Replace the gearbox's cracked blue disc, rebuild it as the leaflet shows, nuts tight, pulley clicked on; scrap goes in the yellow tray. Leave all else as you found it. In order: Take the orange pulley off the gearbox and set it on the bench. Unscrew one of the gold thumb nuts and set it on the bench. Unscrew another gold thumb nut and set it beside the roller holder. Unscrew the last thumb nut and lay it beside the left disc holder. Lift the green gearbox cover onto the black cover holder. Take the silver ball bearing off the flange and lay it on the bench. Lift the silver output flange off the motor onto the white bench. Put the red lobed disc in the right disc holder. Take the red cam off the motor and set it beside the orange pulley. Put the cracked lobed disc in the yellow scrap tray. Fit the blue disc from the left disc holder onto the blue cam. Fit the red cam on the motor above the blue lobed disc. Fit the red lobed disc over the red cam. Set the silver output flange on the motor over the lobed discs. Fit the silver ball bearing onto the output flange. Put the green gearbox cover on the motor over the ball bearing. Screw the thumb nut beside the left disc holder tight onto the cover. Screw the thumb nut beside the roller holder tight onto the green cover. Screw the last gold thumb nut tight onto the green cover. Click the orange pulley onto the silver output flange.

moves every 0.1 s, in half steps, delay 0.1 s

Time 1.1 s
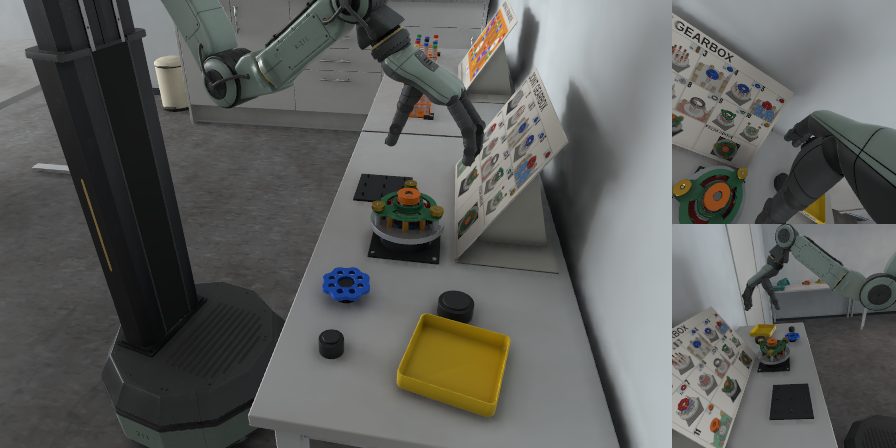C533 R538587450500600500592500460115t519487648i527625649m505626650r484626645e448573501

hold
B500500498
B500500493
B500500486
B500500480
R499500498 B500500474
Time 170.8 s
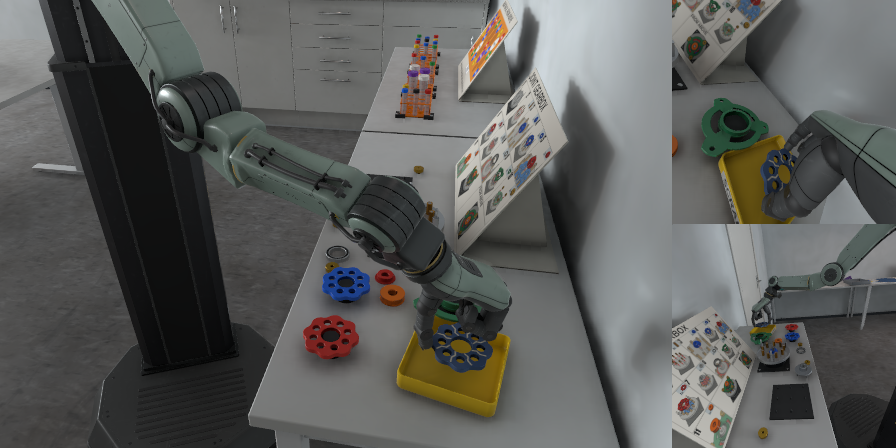C533 R541632384500600500599500517053t520507649i520605650m508554576r486551568e448564430

hold
hold
hold
R502510500
R504522499
R504530499
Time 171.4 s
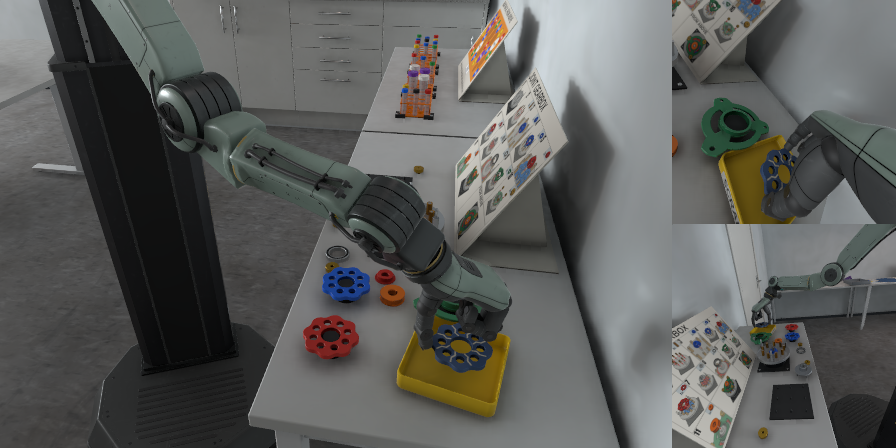C533 R541633384500600500599500517053t520507649i520605650m508554576r486551568e448564430

R502532500
R500530500
R498526500
R498520500
R500512500
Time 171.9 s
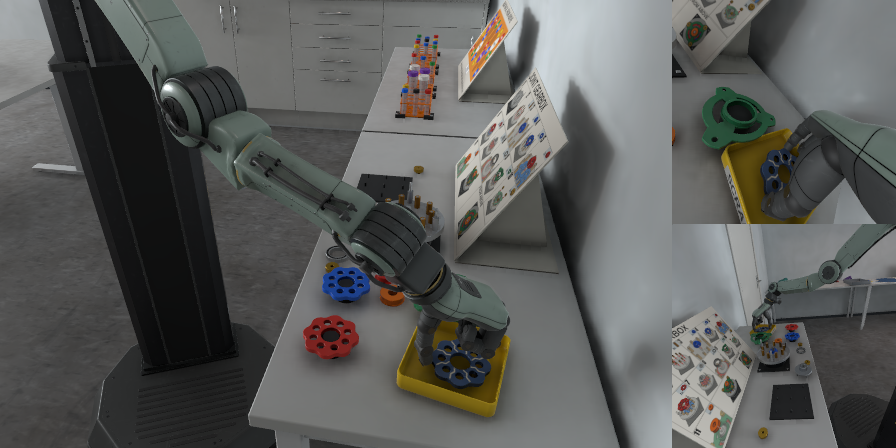C533 R542642384499600500599501517053t520507649i520605650m508554576r486551568e450562428

R502506500
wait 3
Rt500505500i500495500
Rt500499500i500499500
Ri500501500
hold
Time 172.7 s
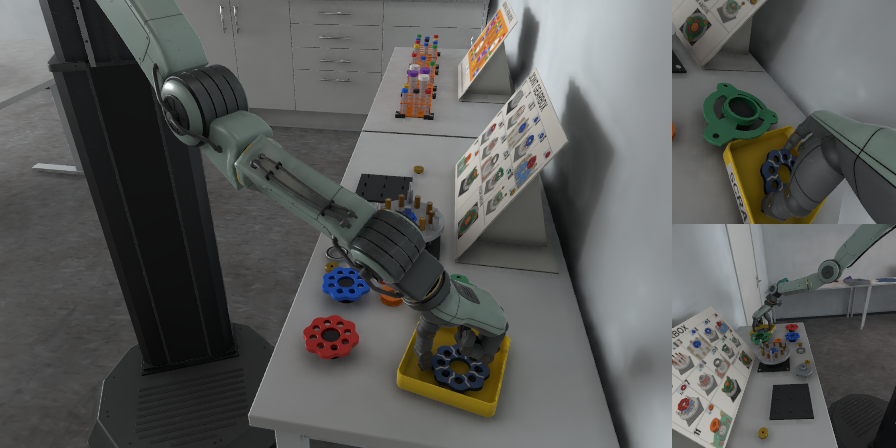C533 R542643384500600500599500517054t520507649i519605650m508554576r486551568e451561428

Rt500499500i500501500
R500498500i500502500
R498488500t500495500i500505500m500500501r500500501
R498476500t500493500i500508500m500499506r500498505
R500462500t499492500i500508500m500499507r500499506
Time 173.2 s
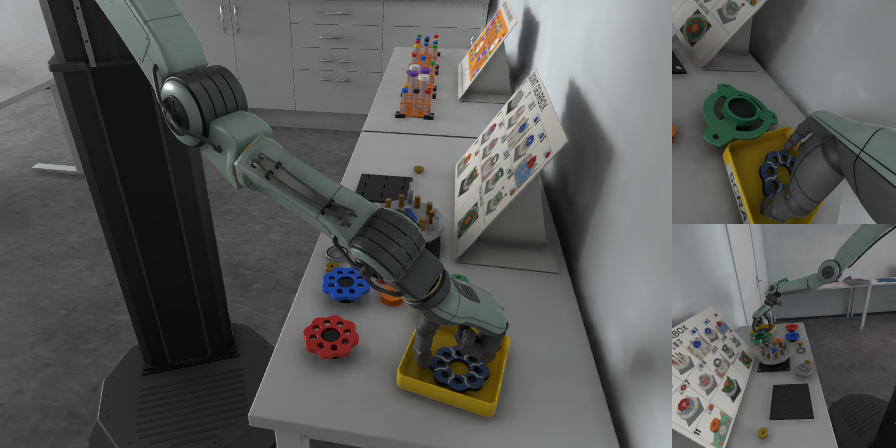C533 R542642384500600500599500517058t520504649i519608650m508554576r486551568e450562428

R497454503m500500507r500499506
R486460515500502500500m500500507r500499506
R472472530502504500500m500499506r500499505
R458480545502506500500m500499505r500499504
R452486552500508500500
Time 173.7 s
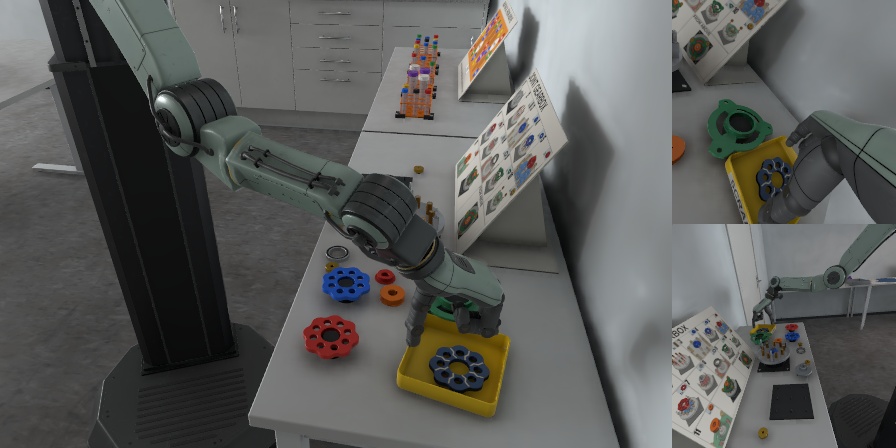C533 R539632387500600500599500515070t519496649i519616650m508553587r487549577e444569434

R446490558500506500500
R438492565502506500500r500500501
R432496573501508502500
R428500579501508502500
R426502580502508500500
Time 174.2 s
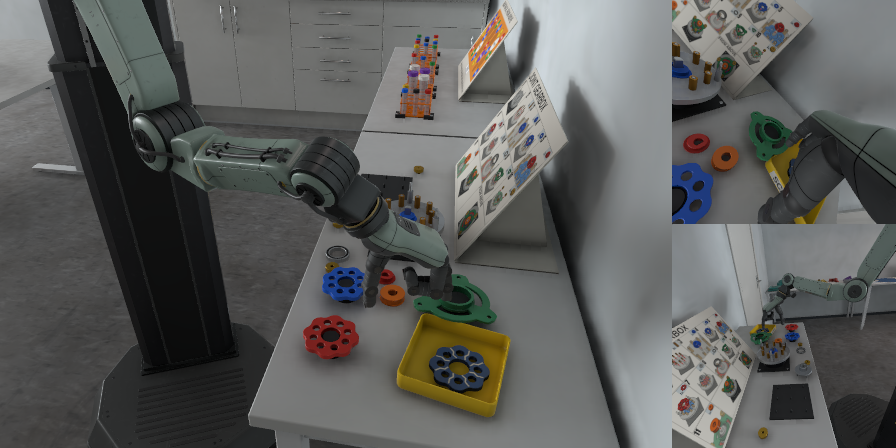C533 R523629404501600499600500508069t519496649i519616650m508553589r486549580e427583451

R429504577501508502500
R437508571501506502500
R449510555502506500500
R461514542502506500500
R475514527
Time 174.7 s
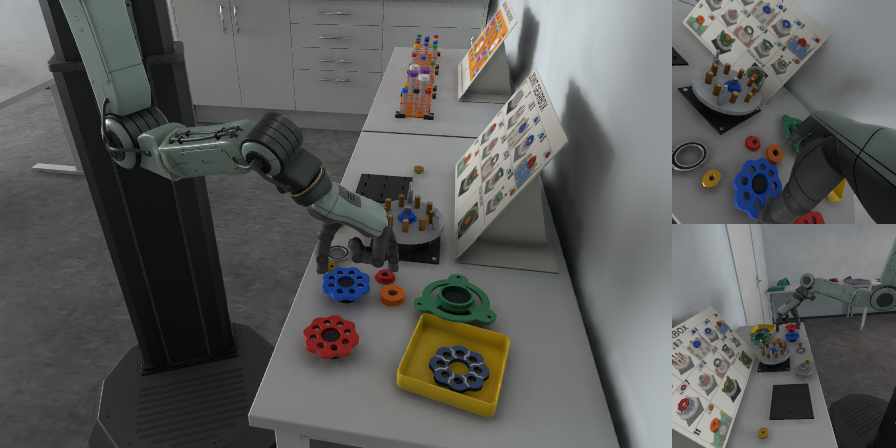C533 R505630424501600499600499500069t519496649i519616650m508553589r486549580e406589468

R486512515501502502500
R495508505
hold
R500500500500500500500
hold
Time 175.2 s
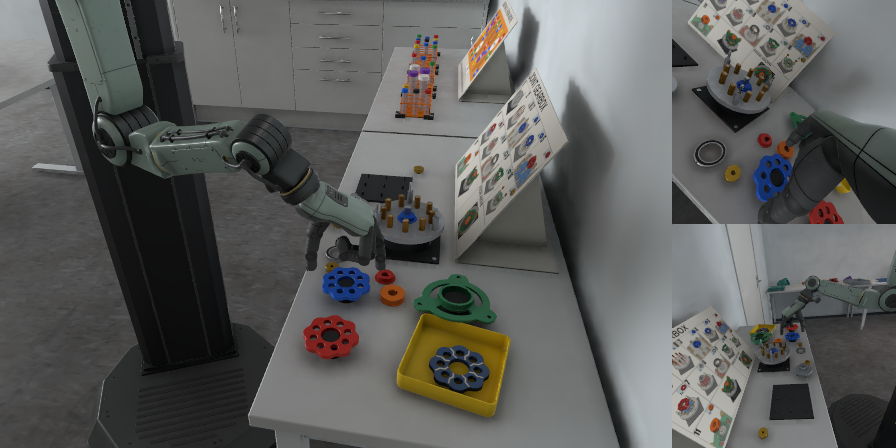C533 R501632428500600500600500498069t519496649i519616650m508553589r486549580e402590472

hold
hold
hold
R502512500
R500524500
R500528500
